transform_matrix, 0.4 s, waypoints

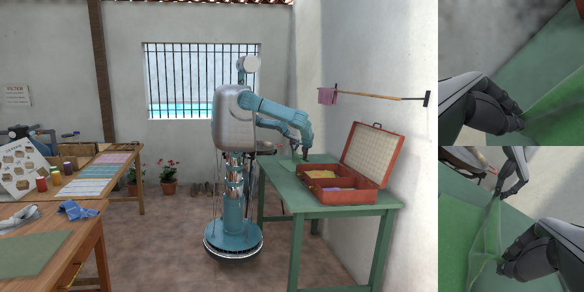R 498 -65 98, 5 10 -99, 48 87 11, 0, tips 18 38 125, 21 53 126, 7 51 126. L 499 142 98, 6 1 -100, -100 0 -6, 0, tips 16 -37 126, 22 -52 126, 5 -51 126. Base. Camera -273 -1755 682, 9 96 -27, 100 -9 0
right matrix: -0.875 0.481 0.054 0.498 0.484 0.870 0.100 -0.065 0.001 0.114 -0.993 0.098; gripper: 0.000; thumb: 0.018 0.038 0.125; index: 0.021 0.053 0.126; middle: 0.007 0.051 0.126
left matrix: -0.001 -0.998 0.062 0.499 -1.000 0.002 0.008 0.142 -0.009 -0.062 -0.998 0.098; gripper: 0.000; thumb: 0.016 -0.037 0.126; index: 0.022 -0.052 0.126; middle: 0.005 -0.051 0.126
base: 0.000 0.000 0.000

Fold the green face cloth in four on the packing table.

right matrix: -0.847 0.527 0.075 0.531 0.532 0.838 0.119 -0.065 -0.001 0.141 -0.990 0.070; thumb: 0.018 0.070 0.111; index: 0.020 0.034 0.117; middle: 0.005 0.039 0.120
left matrix: -0.001 -0.994 0.110 0.532 -1.000 0.002 0.004 0.143 -0.004 -0.110 -0.994 0.071; thumb: 0.019 -0.070 0.111; index: 0.019 -0.032 0.116; middle: 0.005 -0.041 0.120
